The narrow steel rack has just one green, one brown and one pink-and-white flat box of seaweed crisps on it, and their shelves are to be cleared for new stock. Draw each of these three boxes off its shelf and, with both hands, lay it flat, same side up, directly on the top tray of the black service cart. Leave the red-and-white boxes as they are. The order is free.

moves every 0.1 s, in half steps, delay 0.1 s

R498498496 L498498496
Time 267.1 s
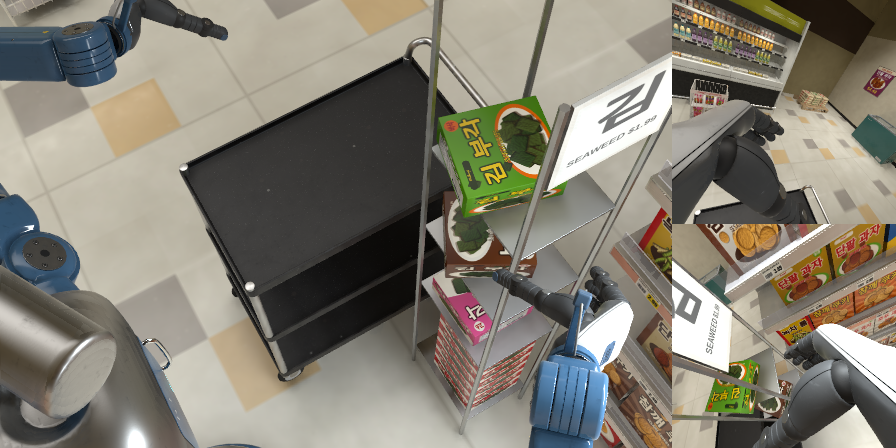C562 R562774370467552579591539513137t521485675i530648677m506649678r482650673l460647646e531812241 L421763503574555538545501411136t521515675i530352677m506351678r482350673l460353646e282760466

R498500496 L498500496
R498506496e500508504 L498504496e509512509
R498514496e500518504 L497512495e509520509
R498522496e500526504 L497520495e509528509
R498526496e502532504 L498528496e509534509
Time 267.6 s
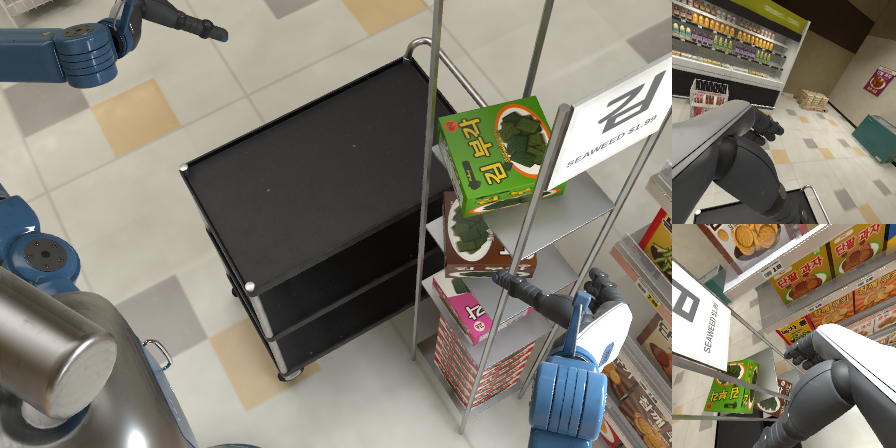C562 R562775370467552579591539513137t521485675i530648677m506649678r482650673l460647646e531814241 L421765503574555538545501411136t521515675i530352677m506351678r482350673l460353646e282761466

R498536496e502540504 L498536496e509542509
R498542496e500546504 L498542496e508548507
R498548496e499550503 L498546496e506550508
R498554496e497552499 L496554497e504548504
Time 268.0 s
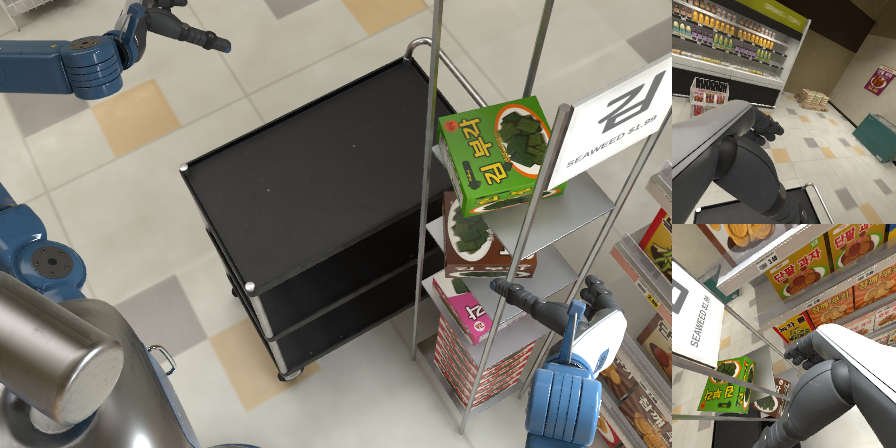C562 R562783370467552579591539513137t521485675i530648677m506649678r482650673l460647646e531821241 L421772503574555538545501411136t521515675i530352677m506351678r482350673l460353646e282769466

R498548496e498548501 L496548497e505546506
R497542495e499544503 L496540496e508542507
R497534495e502538504 L497534495e509542509
R500538496e502542504 L498536496e512546510
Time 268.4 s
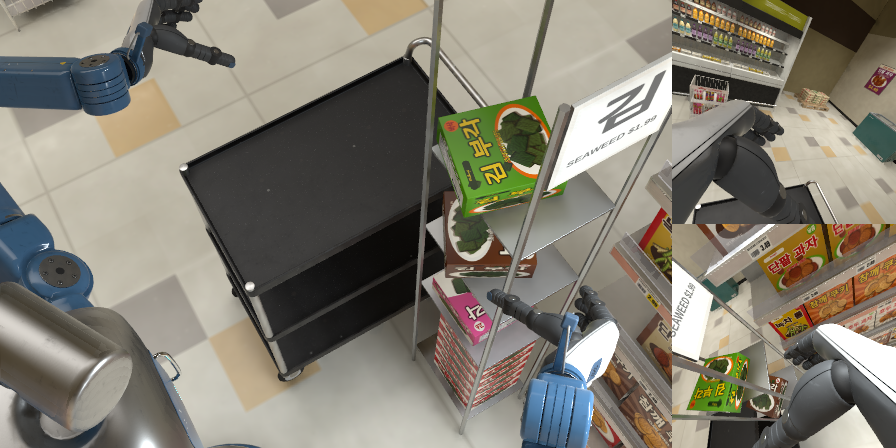C562 R562793370467552579591539513137t521485675i530648677m506649678r482650673l460647646e531831241 L421783503574555538545501411136t521515675i530352677m506351678r482350673l460353646e281778465

R500542496e502546504 L498542496e510550511
R498544496e500546504 L498542496e510550511
R498540496e500542504 L498538496e509546509
R498540496e500542504 L498540496e508544507
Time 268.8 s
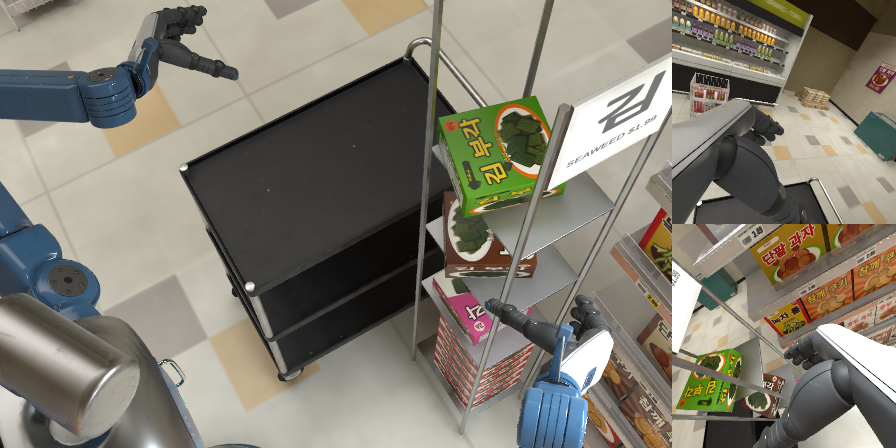C562 R562802370467552579591539513137t521485675i530648677m506649678r482650673l460647646e531840240 L421792503574555538545501411136t521515675i530352677m506351678r482350673l460353646e281787466

R498540496e502544504 L498540496e508546507
R498542496e500546504 L498542496e509550509
R498540496e500546504 L498540496e509550509
R498544496e500546504 L498544496e508548507
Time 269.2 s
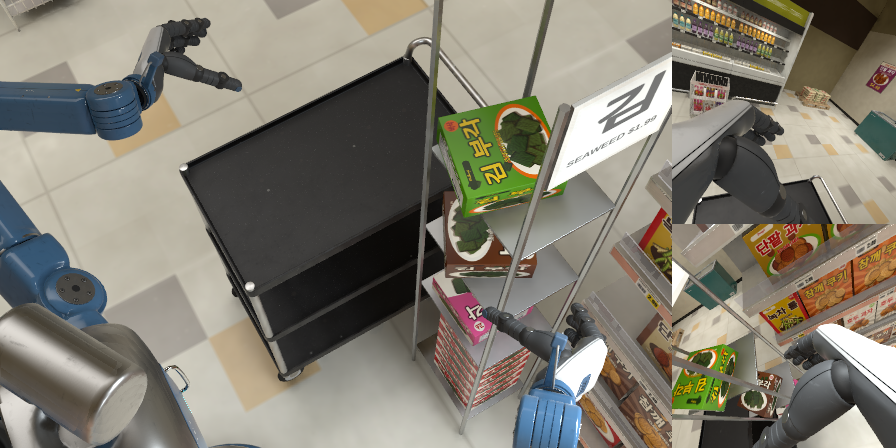C562 R562811370467552579591539513137t521484675i530648677m506649678r482650673l460647646e531849240 L421801503574555538545501411136t521515675i530352677m506351678r482350673l460353646e282796466

R498542496e500546504 L496542497e509550509
R498540496e500544504 L496538497e509546509
R498538496e502540504 L498536496e508542507
R498542496e501544502 L498542496e508544507
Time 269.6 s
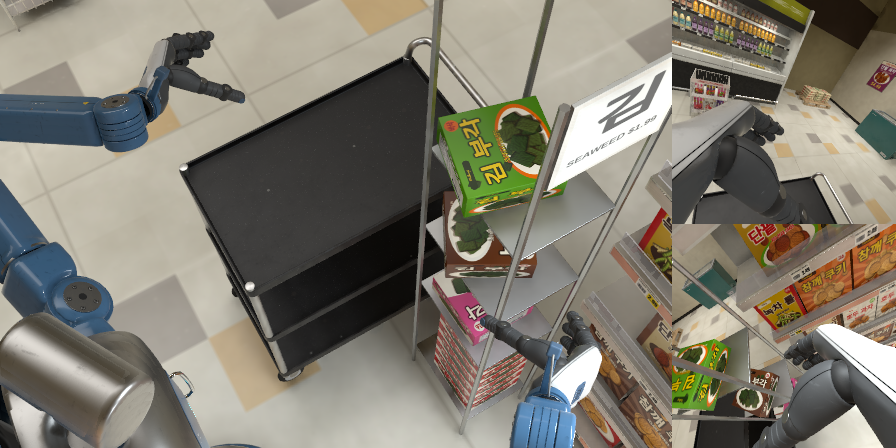C562 R562820370467552579591539513137t521484675i530648677m506649678r482650673l460647646e531858241 L421810503574555538545501411136t521515675i530352677m506351678r482350673l460353646e281805466

R500540496e502546504 L498542496e509550509
R500542496e501546506 L498542496e509550509
R499542498e500546504 L498542496e509548509
R499542498e500544504 L498540496e508546507
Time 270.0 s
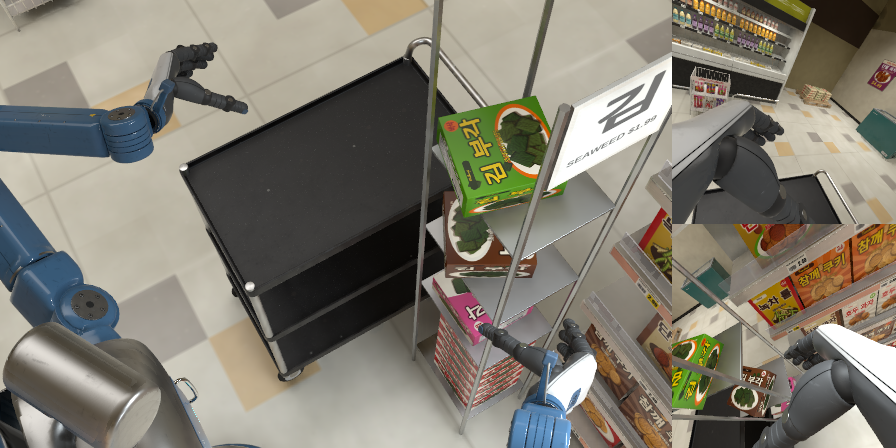C562 R562829369467552579591539513137t521484675i530648677m506649678r482650673l460647646e531867241 L421819503574555538545501411136t521515675i530352677m506351678r482350673l460353646e282814466

R498540496e502544504 L498538496e509548509
R497542495e501546502 L498542496e509550509
R498544496e499548503 L498544496e508550507
R499546498e500548504 L498544496e506548508
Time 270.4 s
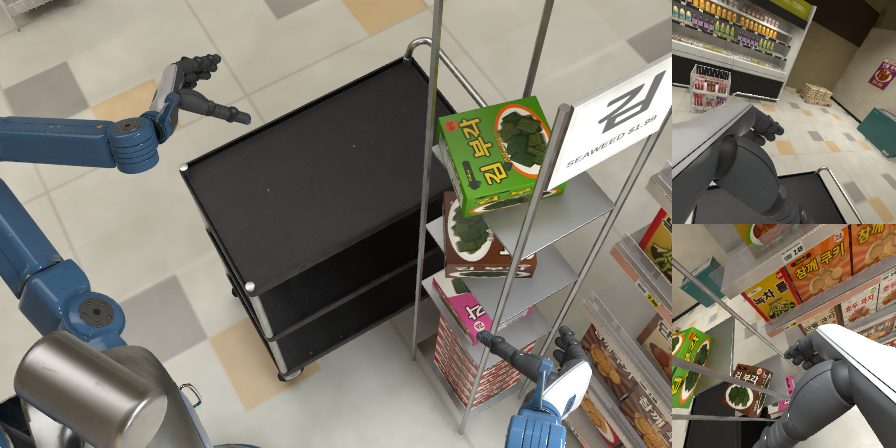C562 R562839370467552579591539513137t521485675i530648677m506649678r482650673l460647646e531876241 L421828503574555538545501411136t521515675i530352677m506351678r482350673l460353646e282823466

R499540498e500544504 L498540496e506546508
R498538496e502542504 L498538496e508544507
R498540496e502544504 L496540497e508548507
R498544496e502548504 L496542497e508550507
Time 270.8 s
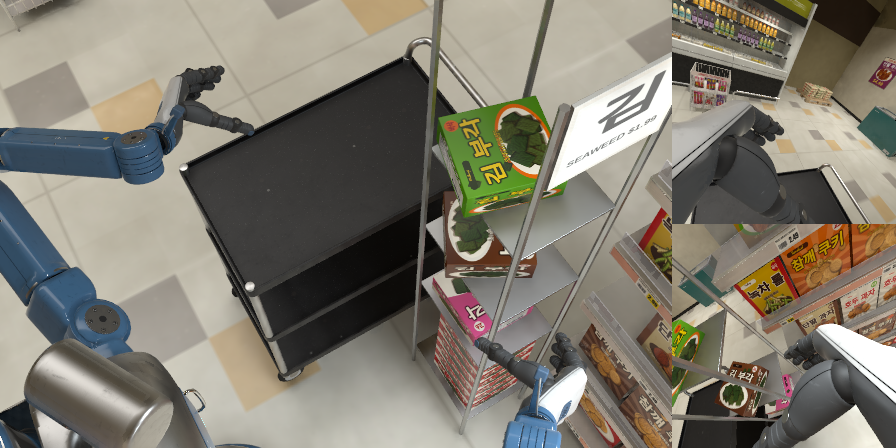C562 R562848370467552579591539513137t521484675i530648677m506649678r482650673l460647646e531885241 L421837503574555538545501411136t521515675i530352677m506351678r482350673l460353646e282832466

R498540496e500546504 L498540496e509552509
R498536496e503542505 L498534496e510548511
R498528496e504536507 L498528496e511544513
R498520496e503526505 L498520496e510532511
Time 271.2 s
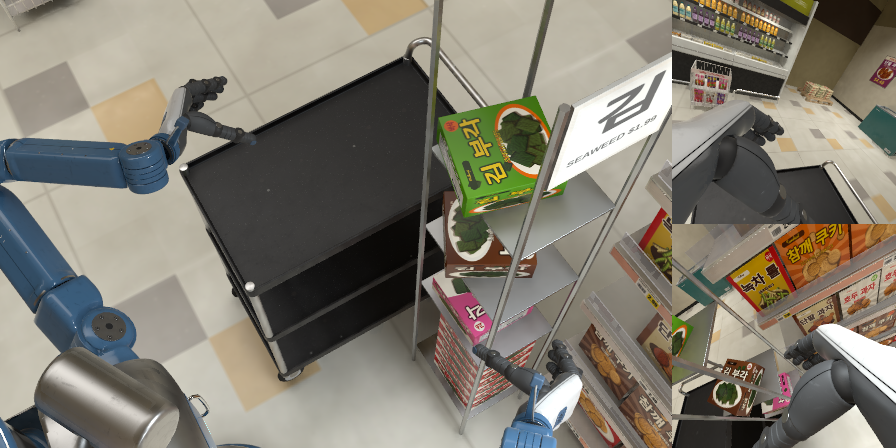C562 R562856370467552579591539513137t521484675i530648677m506649678r482650673l460647646e531895241 L421846503574555538545501411136t521515675i530352677m506351678r482350673l460353646e282842466

R498512496e502516504 L498512496e509520509
hold
L498500496
hold
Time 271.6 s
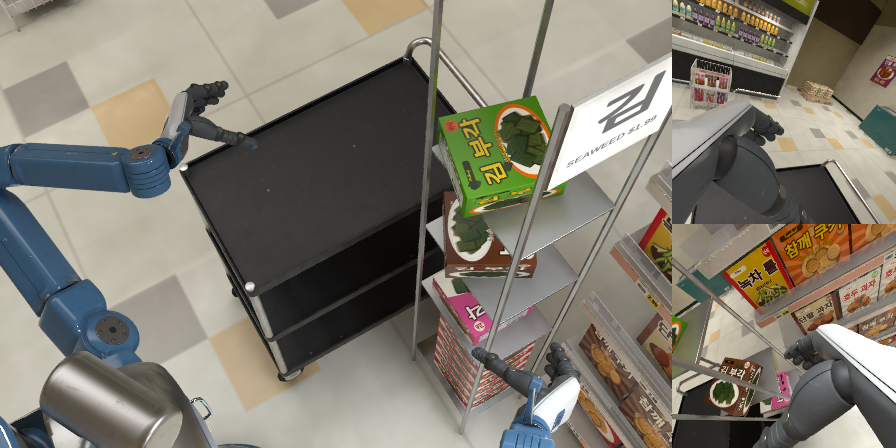C562 R561860370467552579591539513137t521485675i530648677m506649678r482650673l460647646e531898241 L421849503574555538545501411136t521515675i530352677m506351678r482350673l460353646e282846466

hold
hold
Lt515490503i502491496m500496500
Lt554456500i506477489m500478496r498490497l498498499
Lt578410478i513456473m501460489r494471489l491491494
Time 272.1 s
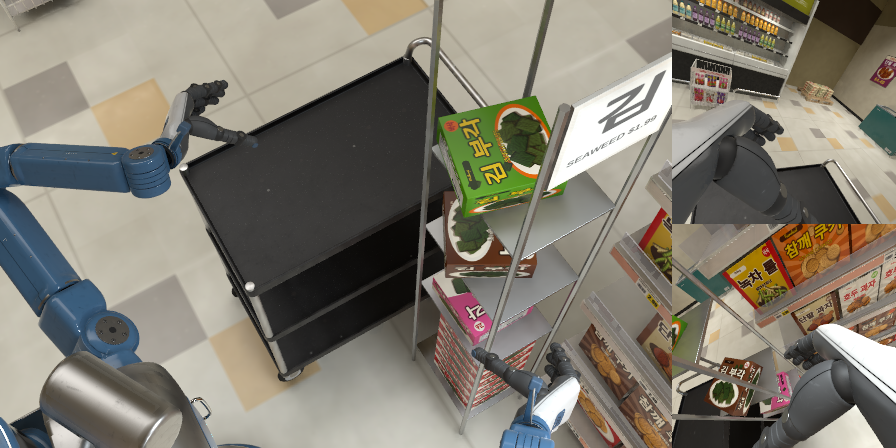C562 R561860370467552579591539513137t521484675i530648677m506649678r482650673l460647646e531898241 L421849503574555538545501411136t531510677i531347675m506348678r482350673l460353646e282846466

Lt563386451i516453462m502438467r490459479l482481485
Lt523404449r488453464l476476475
Lt496445467i506485483m501475478l482482481
Lt492481489i502494493m501490488l488492489
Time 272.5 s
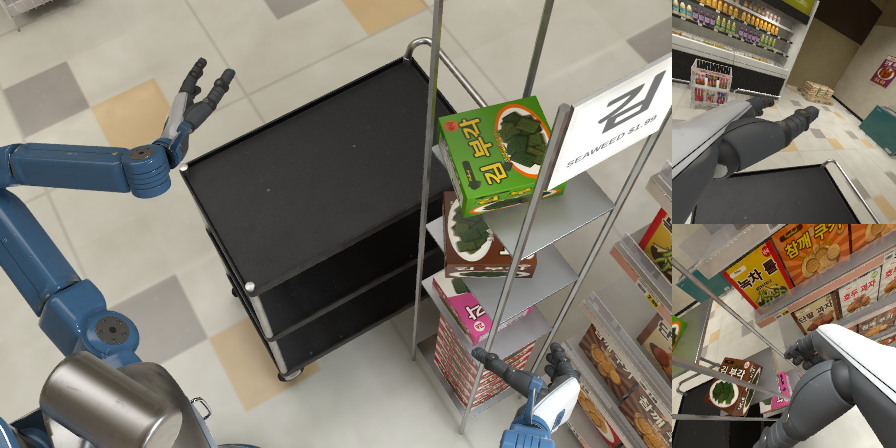C562 R561860370467552579591539513137t521484675i530648677m506649678r482650673l460647646e531898241 L421849503574555538545501411077t605388630i548296637m507284647r470299643l439332628e282846466

Lt493494499l494496493
Lt498497499l496496494
Rt515510503i502509496m500504500r500501500 Lm500499499r499499499
Rt554544500i507529486m500519496r498511497l498502499
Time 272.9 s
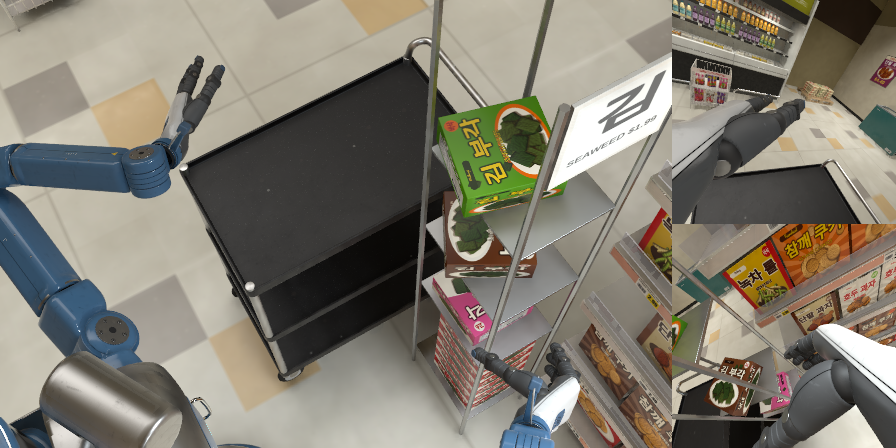C562 R561860370467552579591539513137t522485675i530649677m506649678r482650673l460647646e531898241 L421849503574555538545501411070t598376624i549293633m508277638r468291633l430327620e282846466

Rt578590478i514547469m501546486r494525490l490510494
Rt563614451i515543466m502563467r489545474l483516487
Rt523596449i511525476m502549468r488548464l480522479
Rt496555467i505512486m502525477l480520477
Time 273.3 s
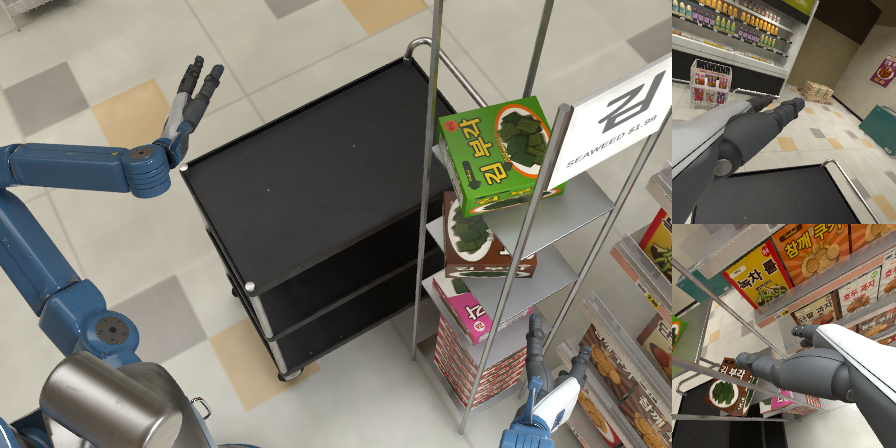C562 R561860370467552579591539513095t608587645i545698644m507708655r474688655l448657639e531898241 L421849503574555538545501411069t598375623i549293633m508277638r467290632l430325618e282846466

Rt492519489i502507491m501508490r496513485
Rt493506499l492507490
R499496498t498503499l497503495 L501496497i500501501m500502503r500502502l500501500
R494488501501502502500r500501499 L518484504498508505500i499505506m500507509r501507508l501504505
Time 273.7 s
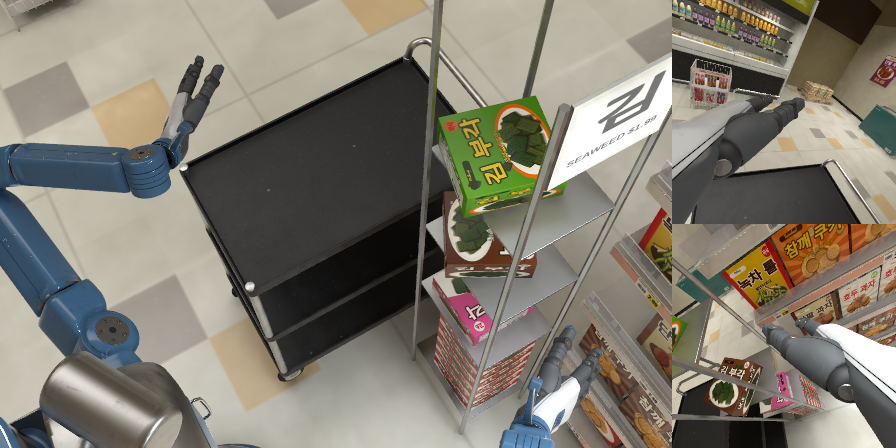C562 R561860370467552579591539513071t598623625i548707633m508723639r468709633l431674619e531898241 L421849503574555538545501411069t598375623i549293633m508277638r467290632l430325618e282846466

R486478503502504504500 L538470512496518511500i499509511m500512514r502511512l502507508
R479472508502504504500t500500499 L552462514498526514500i498511511m500515516r502514515l503509509
R478470509502504504500 L557462512502528513500i499510509m500517515r502515515l502508507e571546561
R473464509504506503500 L554468504506532508500i498512509m500519515r502518515l502507505e554544545
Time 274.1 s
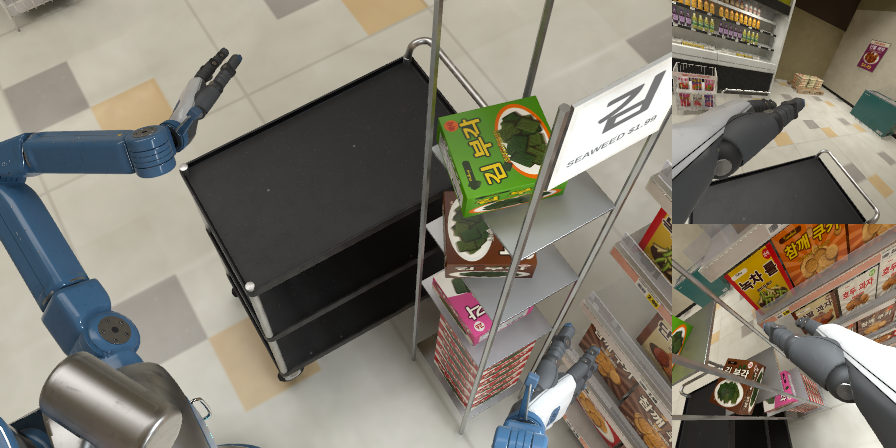C562 R559856371468550580591541511069t597625623i549707632m508723639r468710632l430676617e532896243 L429844505574562527532503405055t598375623i547306648m508291655r469304648l434338633e290850474

R470458508504506504500 L549476495513534503500i498515511m500525516r503523516l502507504e530532523
R469454509503506505500 L545482487520534499500i497523514m500530516r503529516l502508504e507516505
R469454509503506505500 L544490480523532497500i498514509m500517509r502515508l502509504e495498494
R470456511503508505500 L544500476524530499500i498515507m500515507r502515506l504514505
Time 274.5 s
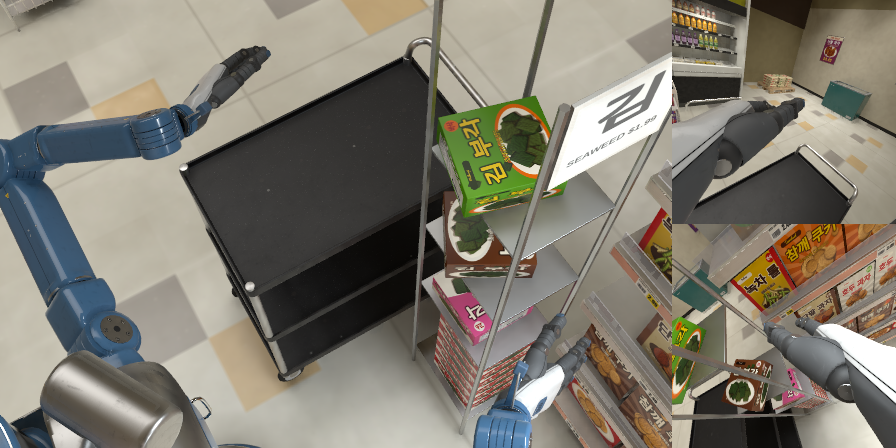C562 R553847374470547583590544507070t598624623i549707632m508723639r468710632l430676617e534892247 L440840504576564515508513401028t598375623i544328663m508324676r473334668l437350642e297857479

R470456511504508504500 L544506471525528501500i498514506m500508503l502508503
R473460509503506505500 L543508470522524504500l503511504
R477464507503504505500 L543506470519522506500i500501501m500501500r500501500l500501500
R479466508502504504500 L539504471515520508500i500502500m500500501r500501500l501505502
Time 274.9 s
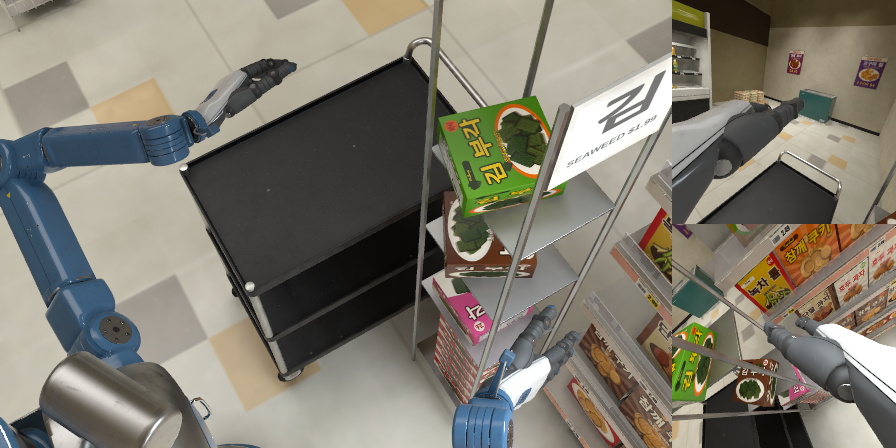C562 R547839377473544585588547503070t598624623i549707632m508723639r468710632l430676617e536886253 L450841498576565510489528405015t598375623i542343670m508334680r474344672l441364647e297858480

R481472507504502503500 L536502473512516510500m500500501e608608560
R482476504504502503500 L531500473508512512500m500501500e624598554
R486478503502504504500 L530498471508510512500e617576542
R485478501 L529496470507512514500l500501500e603548531
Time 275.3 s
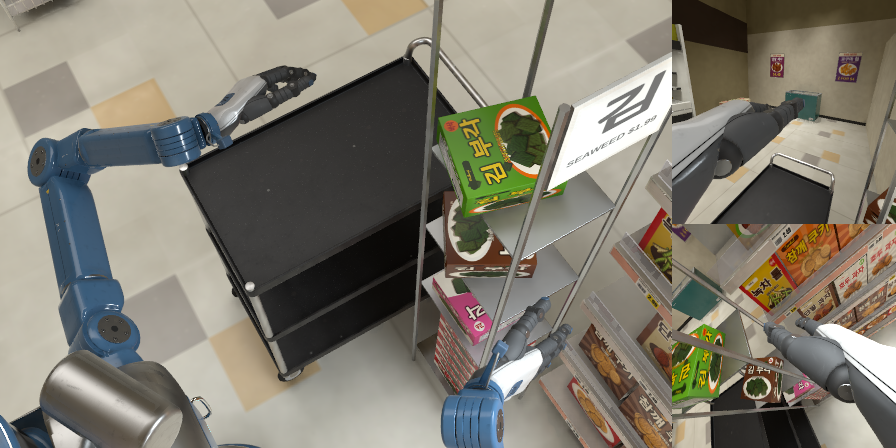C562 R544833379474542587587549502070t598624623i549707632m508723639r468710632l430676617e536882256 L457843494571570508476534409014t598375623i542345670m508335680r474344672l441367648e315875490

R481472503502504504500 L534494465506514517500
R476468505504504503500 L542490459507516519500
R475464508504506503500 L552490447509518522500
R473460509503506505500e504460516 L558486437508522525500
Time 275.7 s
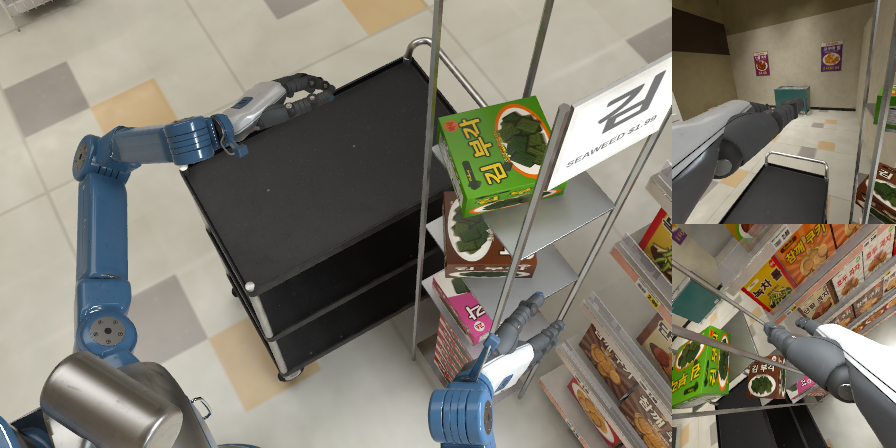C562 R540828381476541588586551499070t598624623i549707632m508723639r468710632l430676617e537878260 L464842487563578505463535414014t598375623i542345670m508335680r474344672l441368648e337882496

R471456510503506505500 L562484427509526527500
R469454509503506505500e500452513 L563482421510528524500
R467454510504506504500e499454512 L563480417512530519500
R467454510504508504500e497448504 L562484415513534512500
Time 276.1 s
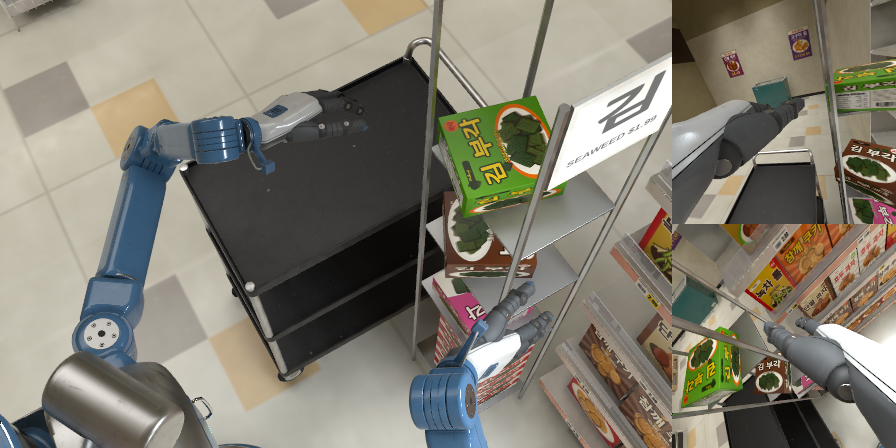C562 R535819384479538590583555496070t598624623i549707632m508723639r468710632l430676617e537869263 L477840472548588500442531425014t598375623i542345670m508335680r474344672l441368648e366879497

R467456510503508505500e496448502 L562488418513534507500
R470456511503506505500 L561492425513534504500
R471458510503506505500 L562492431513536504500
R474462511503506505500e495460507 L563496437514534502500
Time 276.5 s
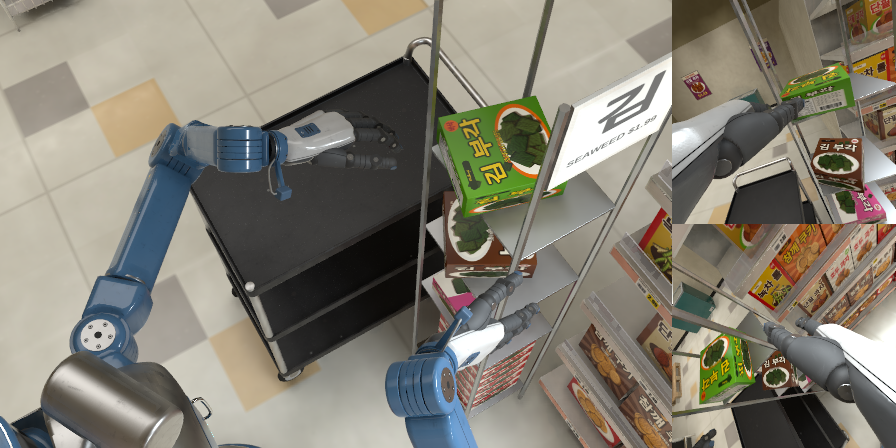C562 R529810387483535592581558493070t598624623i549707632m508723639r468710632l430676617e537857265 L489838455541591498423533445014t598375623i542345670m508335680r474344672l441368648e384874495

R476466510504504503500e491452496 L562498444514532502500
R478468505504504503500e493464499 L555498454513528503500
R481474503504504503500 L544498467508522503500
R489484501501502502500 L523498484
